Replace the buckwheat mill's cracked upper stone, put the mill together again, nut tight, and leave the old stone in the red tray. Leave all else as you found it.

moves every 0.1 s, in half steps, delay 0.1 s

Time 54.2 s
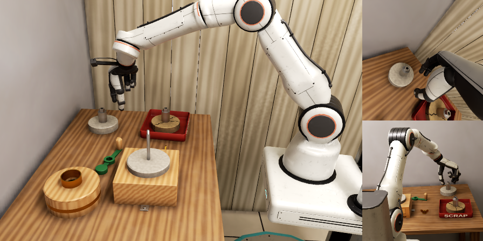C528 R440628531501600500465500594058t521527677i534606678m509607677r486557594l470555585e546533468

R446502495
R466502497
R484500499
R497498501499500502500
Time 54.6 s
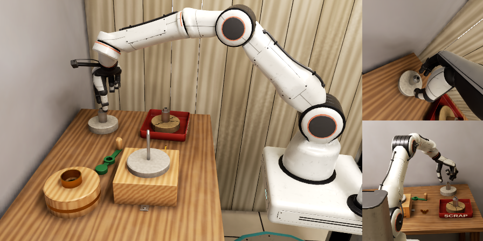C528 R429629529501600500465500594058t521527677i534606678m509607677r486557594l470555585e540540469

hold
hold
hold
hold
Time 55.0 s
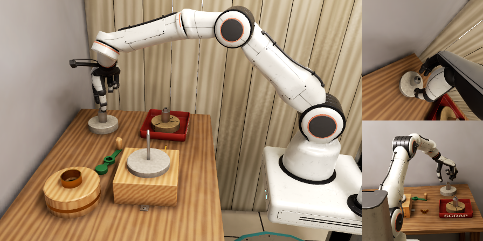C528 R429629530500600500465500594058t521527677i534606678m509607677r486557594l470555585e540540469

R501496498
hold
R501496498
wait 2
R499508509t500503500i500496500m500497500
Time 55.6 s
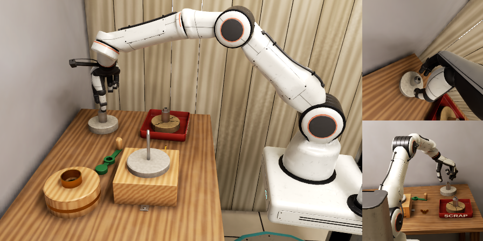C528 R429628529500600500465500594058t521527677i534606678m509607677r486557594l470555585e540540469

R495518518t500505500i500495500m500496500
R497538519t500505500i500495500m500496500
R498550513t500504500i500495500m500496501
R501556506t500504500i500495500m500496501
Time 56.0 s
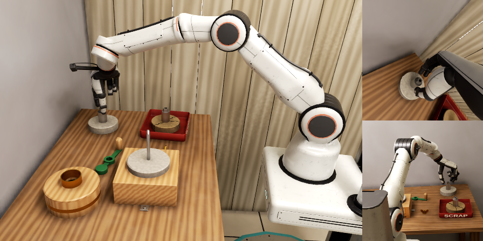C528 R428636533501600500465501594048t521532677i534600678m509602678r486557594l470555585e537544471

R501550503t500504500i500494500m500495500
R502534501t500504500i500494500m500494500
R503520499t500504500i500494500m500494500
R503508499t500505500i500494500m500495500
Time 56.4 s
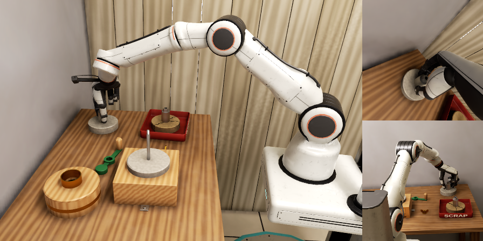C528 R427644533500600500465500594036t521536677i534592678m509595678r486557594l470555585e535547472

Rt500505500i500494500m500494500
R501498498t500501500i500494500m500494500
Ri500499500m500494500
Rt500500499i500500499m500494499
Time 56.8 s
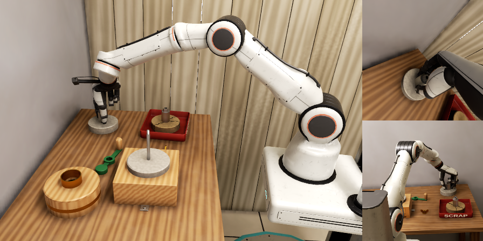C528 R427645533500600500465500594029t521538677i534588679m509588678r486557594l470555585e535547472

Rt500503499i500496499m500499499
Rt501517496i499489497m500494497r500501498l500501498
Rt503531491i497483495m500488494r500500496l501500496
R501496498t503534489i496481494m499485493r500500496l501501496
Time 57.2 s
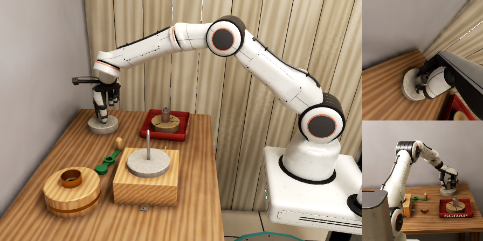C528 R428645533500600500465500594025t521540676i534587678m509586678r486557592l470556583e535547472

R501494498t504536488i496480493m499484493r500500496l501501496
R502492501t504538486i496478492m499483492r500500496l501501496
R502490501r500501496
R502488501r500501496l500501497
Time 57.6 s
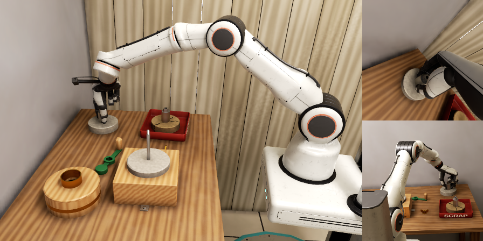C528 R427645533500600500465500594024t521541676i534587679m508586677r486557586l470557578e535547472

R503486499r500501496l500501497
R501484498
R500482500r500501497l500501497
hold
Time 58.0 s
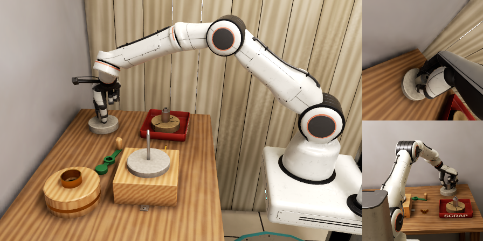C528 R427644533501600500465500594024t521541676i534587679m508586677r486558582l470558574e536547471

Rr500502498l500501498
hold
Rr499502498
R503488499
R503482499
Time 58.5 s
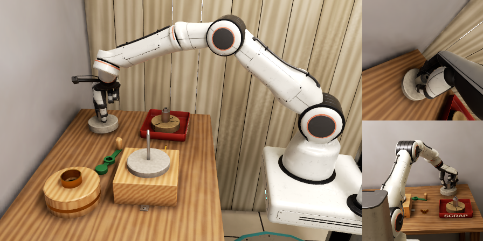C528 R427644533500600500465500594024t521541676i534587679m508586677r486560580l469559572e536546471

R501476498
R503458495
R508450488
R517444475
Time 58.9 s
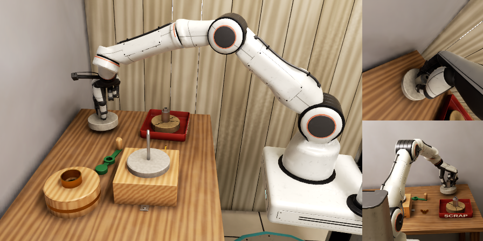C528 R428638532500600500465500594024t521541676i534587679m508586677r486560580l469559572e538544471

R526446462
R534440446
R542436434
R546436427
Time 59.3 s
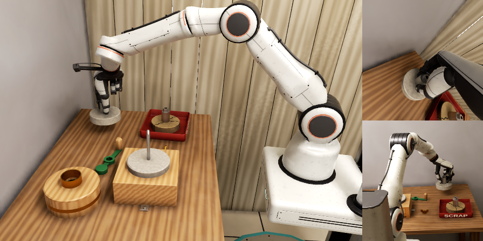C528 R435627521500600500465500594024t521541676i534587679m508586677r486560580l469559572e546533464

R546436425498498499500
R547438423
R550438422498500499500
R550438422
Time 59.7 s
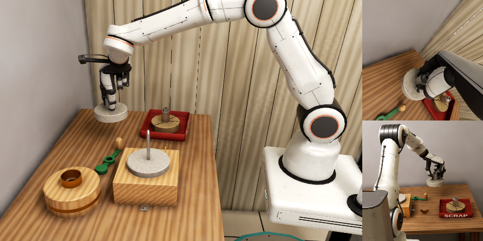C528 R445616505499600500465499594024t521541676i534587679m508586677r486560580l469559572e559521456

R548440424
R550440422
R550442422497500498500
R551442421
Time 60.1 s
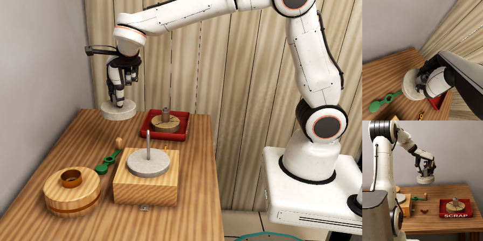C528 R455604488498600500465499594024t521541676i534587679m508586677r486560580l469559572e572514450

R551444421
R550446418
R550450418
R553456418
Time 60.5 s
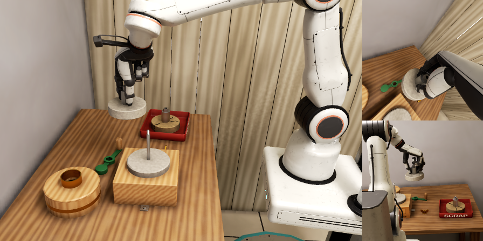C528 R466595470498600500465499594024t521541676i534587679m508586677r486560580l469559572e584511447

R554464416
R552474419
R548484424498500499500
R541494436
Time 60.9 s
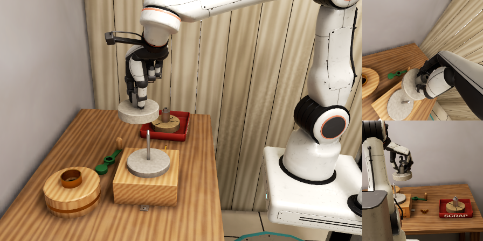C528 R477590453498600500465499594024t521541676i534587679m508586677r486560580l469559572e594509445

R532498449
R523500465497498498500
R517498478
R509496489
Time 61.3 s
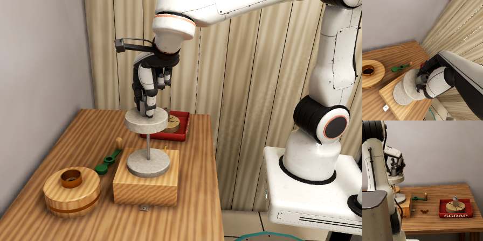C528 R482592444498600499464500593024t521541676i534587679m508586677r486560580l469559572e597509445

R504494498
hold
hold
R502498504500504500500
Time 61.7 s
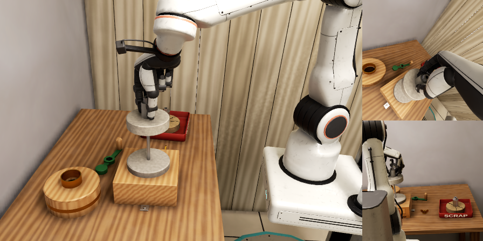C528 R483592443499600499464501593024t521541676i534587679m508586677r486560580l469559572e596509445

R502508504500508500500
R501516503500506500500
R502524501500504500500
R503540502
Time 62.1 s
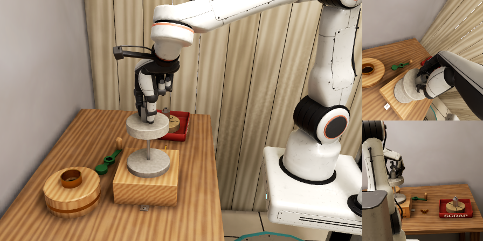C528 R482597444499600499469501595024t521541676i534587679m508586677r486560580l469559572e594509444

R504558501
R503566502
R502566504
R502556504t506537486i496478491m500484493r500501499
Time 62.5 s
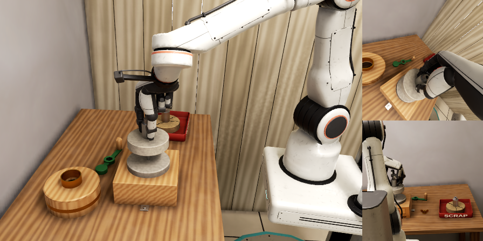C528 R483612443499600499469501595024t520541676i534586678m508586677r486560580l469559572e589510443

R502544504
R502528504
R502520504t504529491i497484494m499488495
R502512504t501510498i499495499m500496499
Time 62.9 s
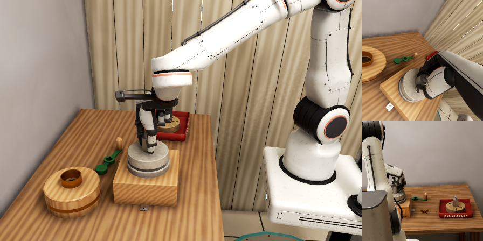C528 R483621444499600499469501595024t521540676i534586678m509585677r486561579l469559572e586510442

R502504504t499500500i500501500m500501500
R503504502t500499500i500502500m500502500
Ri500502500m500503500
Rt500499499i500503500m500503500
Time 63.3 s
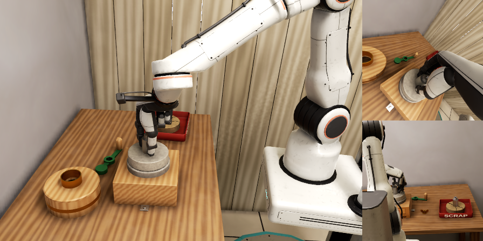C528 R482621444498600499469501595029t520537677i534588678m509588677r486561579l469559572e586510442

Rt500496499i500507500m500506500r500499502l500499502
Rt501491499i500515499m500511500
Rt501487500i500520499m500515500r500497509l501497507
Rt501501501i499511500m500504501r500498506l501499505
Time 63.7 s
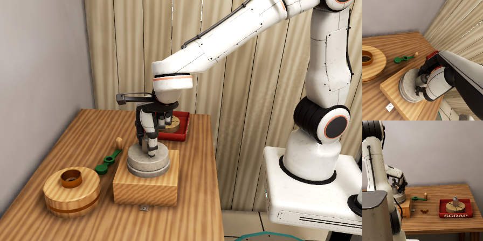C528 R483621444499600499469501595050t521529676i534602677m509599677r486559583l469557575e586510442

R502488501t500500501i499504501m500505501l502497505
R502472501t500496501i500503501m501510501r500500503l501498504
R502450501t500489500i500507500m500514500
R502430501m500509500r500500503l500500503
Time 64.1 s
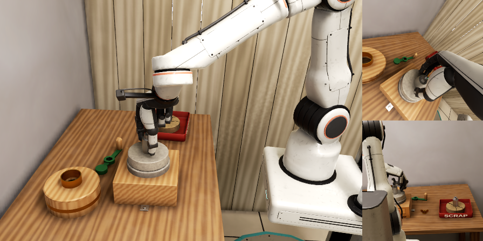C528 R483616444499600499469501595064t521524677i534610678m509610678r486558589l470554582e588510442

R494426498r500500503
R484442494r500500503l500501502
R462472484501496498500r500500503
R437504472501494498500
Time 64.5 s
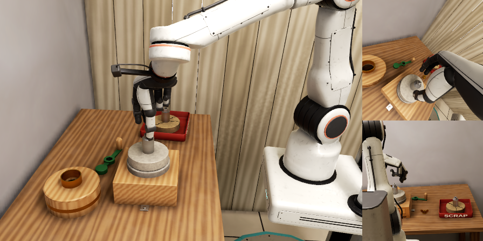C528 R479604442499600499468500595072t521520677i533613678m509613678r486558593l469555584e588510442

R418530464500494500500
R412544463500494500500
R414548464500492500500
R414552464499492502500
